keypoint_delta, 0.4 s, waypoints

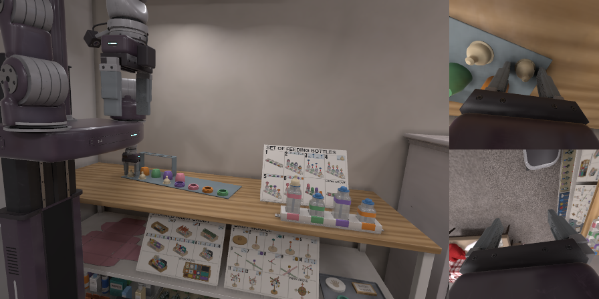R -182 14 474, 0 100 0, 18 0 98, 94. L -548 429 1437, 0 100 0, -98 0 19, 56. Base. Camera 455, 1 17 98, 100 -5 0

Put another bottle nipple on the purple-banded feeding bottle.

R500500500500500500500500500 L500500500519500497482500504 B500500500
